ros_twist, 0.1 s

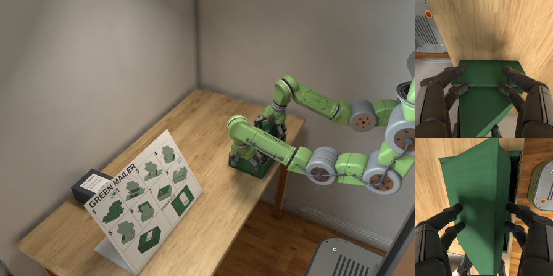R 556 -40 129, 22 0 -97, -97 0 -22, 73, tips 18 -44 147, 18 45 146, -18 46 147, -18 -44 147. L 565 125 86, 0 -36 -93, 100 0 0, 55, tips 18 36 147, 18 -36 147, -18 -36 147, -18 36 146. Base. Camera 143 1067 1042, 42 -65 -63, -84 -54 -1

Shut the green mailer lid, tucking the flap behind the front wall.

right_twist: {linear: {x: -0.008, y: -0.001, z: -0.056}, angular: {x: -0.06, y: 0.18, z: 0.01}}
right_gripper: {position: 0.059}
right_thumb: {thumb_x: 0.000, thumb_y: 0.000, thumb_z: 0.000}
right_index: {index_x: 0.000, index_y: -0.014, index_z: -0.001}
right_middle: {middle_x: 0.000, middle_y: 0.000, middle_z: 0.000}
right_ring: {ring_x: 0.000, ring_y: 0.000, ring_z: 0.000}
left_twist: {linear: {x: 0.000, y: 0.000, z: 0.000}, angular: {x: 0.00, y: 0.00, z: 0.00}}
left_gripper: {position: 0.056}
left_thumb: {thumb_x: 0.000, thumb_y: 0.000, thumb_z: 0.000}
left_index: {index_x: 0.000, index_y: 0.000, index_z: 0.000}
left_middle: {middle_x: 0.000, middle_y: 0.000, middle_z: 0.000}
left_ring: {ring_x: 0.000, ring_y: 0.000, ring_z: 0.000}
cmd_vel: {linear: {x: 0.000, y: 0.000}, angular: {z: 0.00}}
